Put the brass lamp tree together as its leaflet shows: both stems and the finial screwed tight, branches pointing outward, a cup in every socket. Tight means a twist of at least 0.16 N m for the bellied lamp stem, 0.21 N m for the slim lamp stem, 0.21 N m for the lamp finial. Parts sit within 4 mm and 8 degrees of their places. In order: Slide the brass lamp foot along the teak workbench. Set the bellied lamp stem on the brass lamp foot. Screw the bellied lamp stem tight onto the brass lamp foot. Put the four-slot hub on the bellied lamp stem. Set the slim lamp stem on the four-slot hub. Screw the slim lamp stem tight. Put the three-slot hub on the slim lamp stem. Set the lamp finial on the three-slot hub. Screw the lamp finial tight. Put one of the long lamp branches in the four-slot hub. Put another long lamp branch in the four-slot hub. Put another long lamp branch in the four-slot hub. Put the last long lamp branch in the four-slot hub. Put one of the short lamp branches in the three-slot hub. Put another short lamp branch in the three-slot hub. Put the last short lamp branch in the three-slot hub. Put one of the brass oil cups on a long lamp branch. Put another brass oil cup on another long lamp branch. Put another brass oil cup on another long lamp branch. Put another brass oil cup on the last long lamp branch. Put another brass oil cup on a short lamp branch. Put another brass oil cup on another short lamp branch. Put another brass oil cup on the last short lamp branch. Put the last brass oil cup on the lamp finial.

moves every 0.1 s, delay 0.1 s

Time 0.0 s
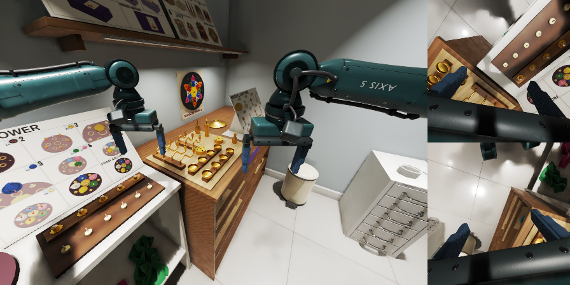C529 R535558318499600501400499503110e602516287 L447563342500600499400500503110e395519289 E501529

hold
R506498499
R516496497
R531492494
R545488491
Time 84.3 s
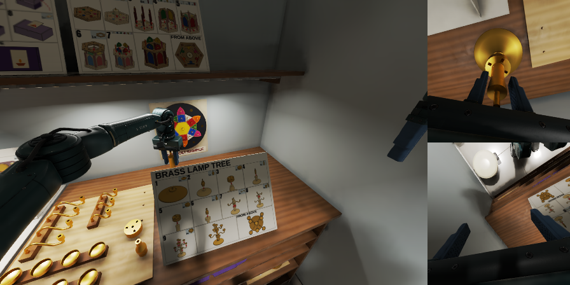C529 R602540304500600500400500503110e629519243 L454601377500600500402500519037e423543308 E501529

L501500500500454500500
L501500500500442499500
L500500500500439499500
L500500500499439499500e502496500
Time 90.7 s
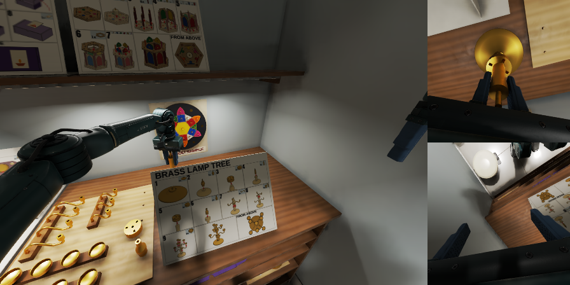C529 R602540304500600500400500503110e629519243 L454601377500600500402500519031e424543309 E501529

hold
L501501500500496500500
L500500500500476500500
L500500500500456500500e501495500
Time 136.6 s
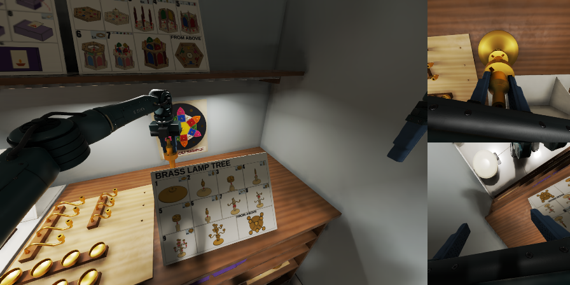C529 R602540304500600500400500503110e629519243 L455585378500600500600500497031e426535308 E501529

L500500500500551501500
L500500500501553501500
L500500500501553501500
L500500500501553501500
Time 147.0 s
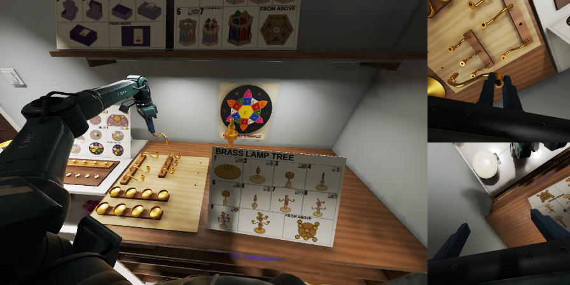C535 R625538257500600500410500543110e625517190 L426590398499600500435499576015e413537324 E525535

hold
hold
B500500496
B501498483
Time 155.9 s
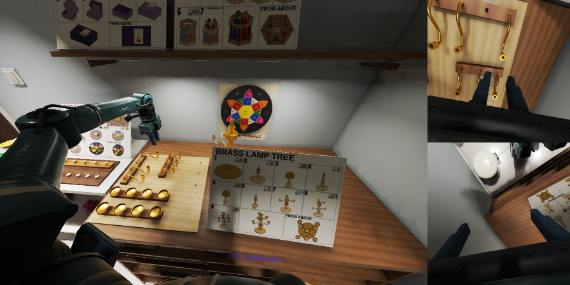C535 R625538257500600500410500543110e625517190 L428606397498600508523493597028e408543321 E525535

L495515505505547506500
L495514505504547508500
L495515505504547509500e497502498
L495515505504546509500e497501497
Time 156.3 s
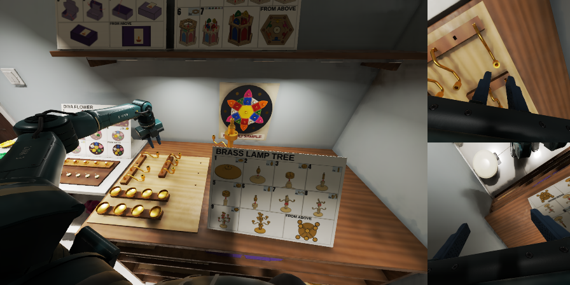C535 R625538257500600500410500543110e625517190 L425613400497599516584494554028e406546320 E525535

L494514505504544509500
L496511503503536508500
L497509502502527506500
L499504502501515503500
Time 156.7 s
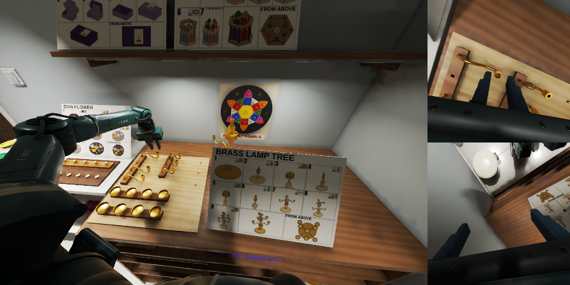C535 R625538257500600500410500543110e625517190 L424619401497597522600503499028e405547319 E525535

hold
hold
hold
L500503500
L500506500
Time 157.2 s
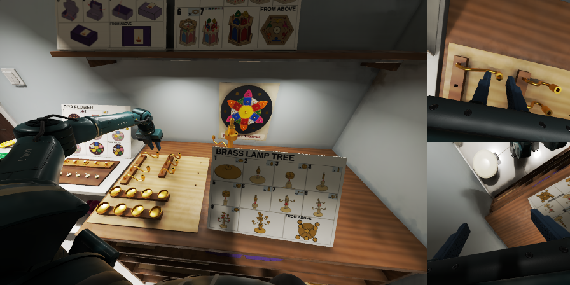C535 R625538257500600500410500543110e625517190 L423620402497597523599505491028e405548319 E525535

L500511499500500501500
L500514499
L501516499
L501516500
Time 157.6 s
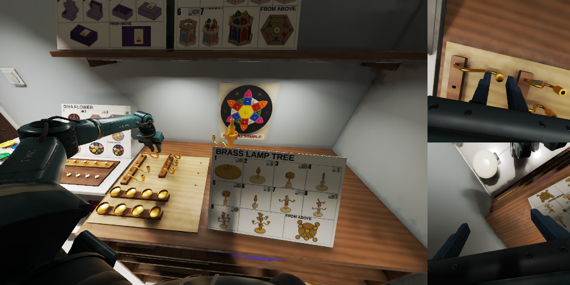C535 R625538257500600500410500543110e625517190 L423624401496597523599506491028e405549319 E525535

L500513500
L499509499
L500504499
hold
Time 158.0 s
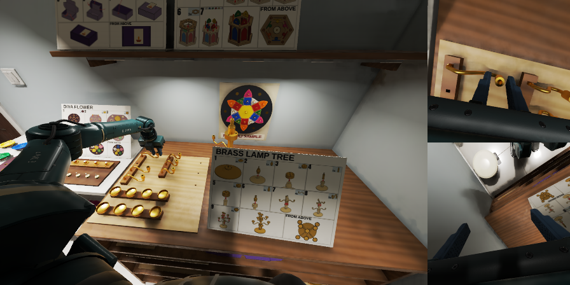C535 R625538257500600500410500543110e625517190 L423629401496597523599506491028e406551320 E525535

hold
L500500500500501500472
hold
L500500500500500500500
hold
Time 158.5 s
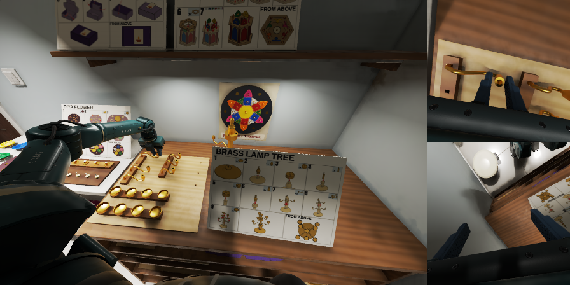C535 R625538257500600500410500543110e625517190 L423629401497597523599506490016e406551320 E525535

hold
hold
L500498500
L500494500
L500487500
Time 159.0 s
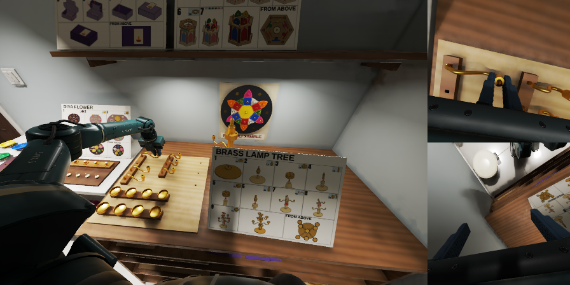C535 R625538257500600500410500543110e625517190 L423629401497597523599506490015e406551320 E525535

L499481500
L499481500
L500485500
L501490500
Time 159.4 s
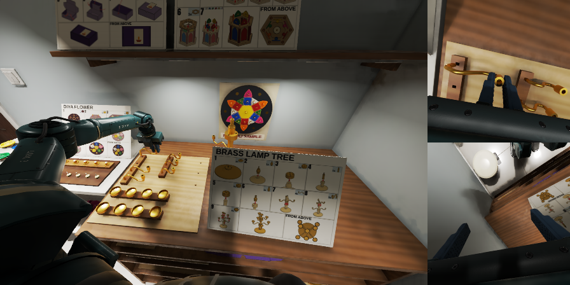C535 R625538257500600500410500543110e625517190 L423622401497597523599506490015e405548319 E525535

hold
hold
hold
hold
Le502492503
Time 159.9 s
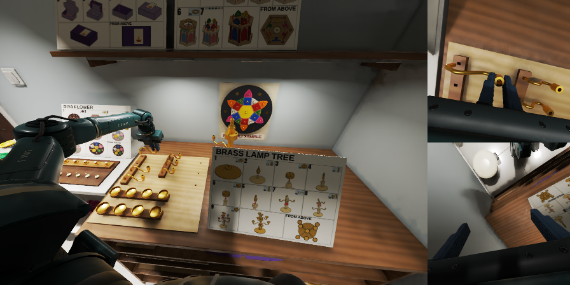C535 R625538257500600500410500543110e625517190 L423620401497597523599506490015e404548319 E525535

hold
Re500500501 Le503488503
Re500501500 Le504486503
Le505486503
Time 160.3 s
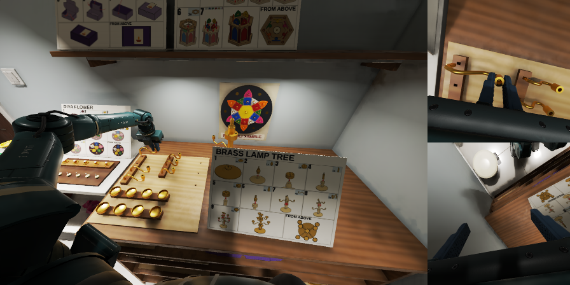C535 R625538257500600500410500543110e625517190 L423621401496597523599506490015e405545320 E525535

Le505486502
Le506486503
Le507487504
L500500500e507489504
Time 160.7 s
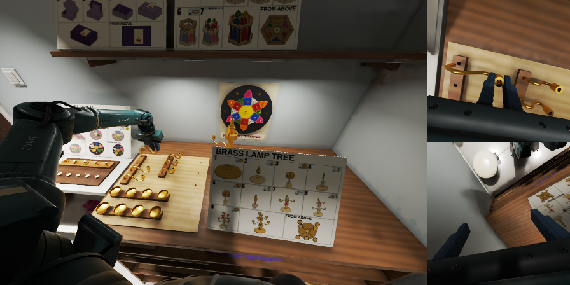C535 R625538257500600500410500543110e625517190 L423620401497597523599506490015e407539321 E525535

Le508488504
hold
L500499500500500501500e504495502
Le502497501
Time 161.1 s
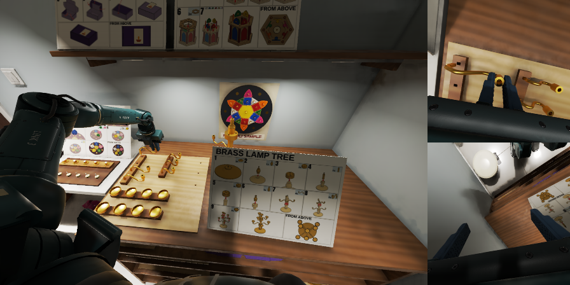C535 R625538257500600500410500543110e625517190 L423620401496597523599506490015e410534322 E525535

hold
hold
hold
L502493491500495499500
L504484480499490499500e481491485
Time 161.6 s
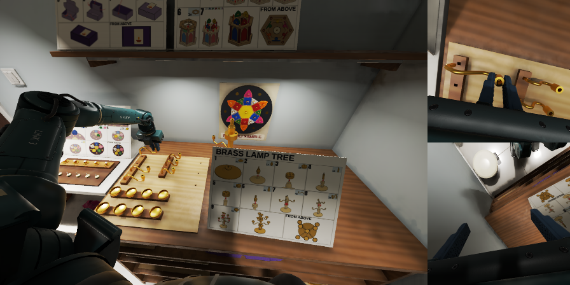C535 R625538257500600500410500543110e625517190 L423620401496597523599506491015e410533322 E525535

L506472468498483498500e469495476
L509464460498478498500e463505470
L510460455498475498500e465512470
L509459454498475499500e471515472
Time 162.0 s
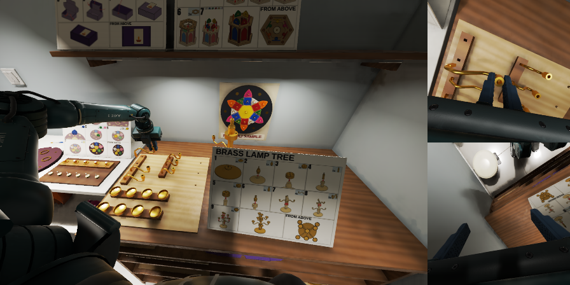C535 R625538257500600500410500543110e625517190 L427608387493598520599504517015e395534310 E525535

L509458454498474499500
L509459453499474499500
L510459453499474499500
L509461455499475500500
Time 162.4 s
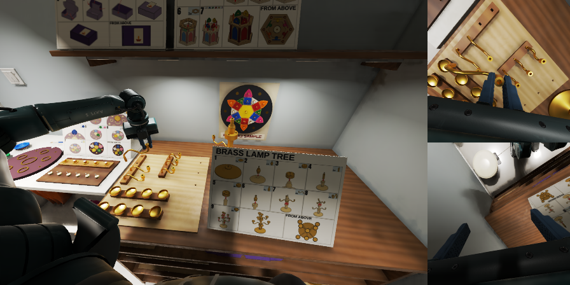C535 R625538257500600500410500543110e625517190 L430593370489598516588502547015e389537303 E525535

L507468463499480500500
L505478474499486500500
L502488486498492500500
hold
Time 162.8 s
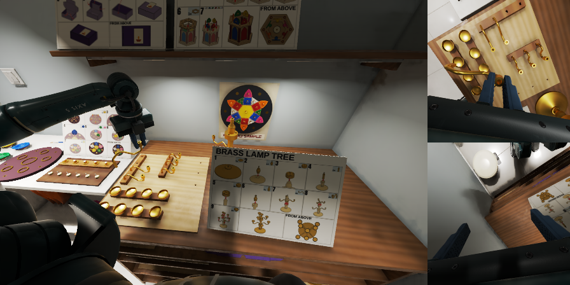C535 R625538257500600500410500543110e625517190 L433579355485598513571501570015e386538299 E525535

hold
hold
B500500499
B500500494
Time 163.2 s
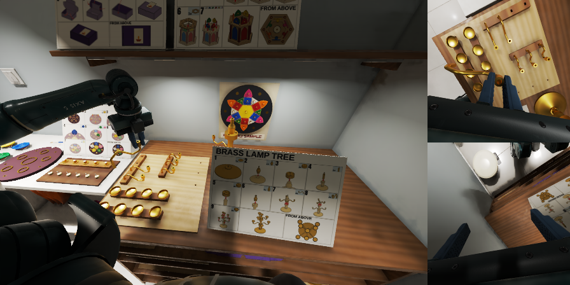C535 R625538257500600500410500543110e625517190 L433578354485598511569502572015e386538299 E525535

B500500483
B500500470
B500500457
B499500446
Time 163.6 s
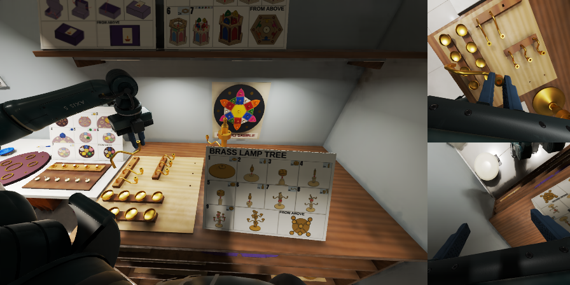C535 R625538257500600500410500543110e625517190 L433578354485598511569502572015e386538299 E525535

B499500437
B499501431
B500501425
L500500500 B500500421
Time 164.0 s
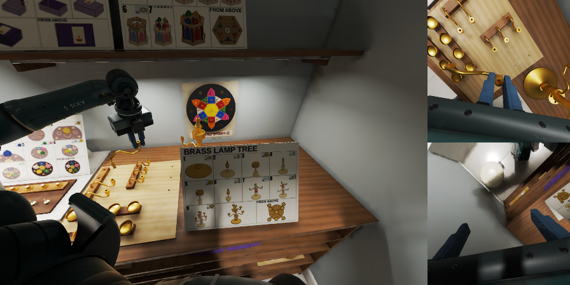C535 R625538257500600500410500543110e626517193 L433578354485598511569503572015e384538296 E525535

B500500420
B499500421
L500500499501500500500 B499501423
B499500429
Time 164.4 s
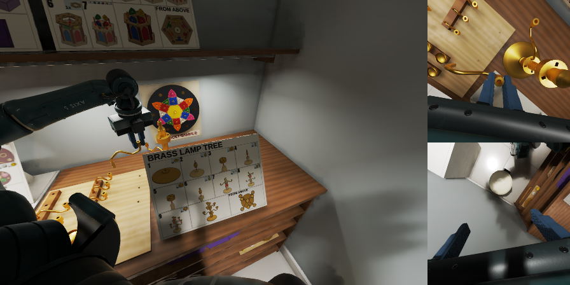C535 R625538257500600500410500543110e626517193 L433578354485598511569503572015e384538296 E525535

B499500437
B500500446
L500499500 B500501456
B500500468
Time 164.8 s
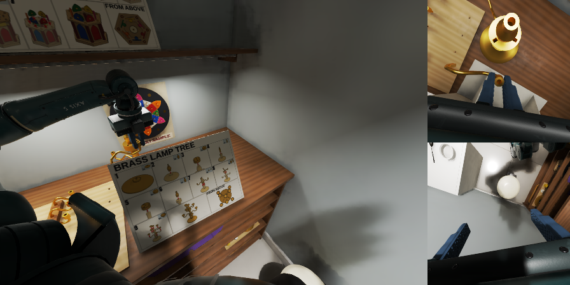C535 R625538257500600500410500543110e625517192 L433578354485598512569502572015e384538297 E525535

B500500481
hold
hold
hold
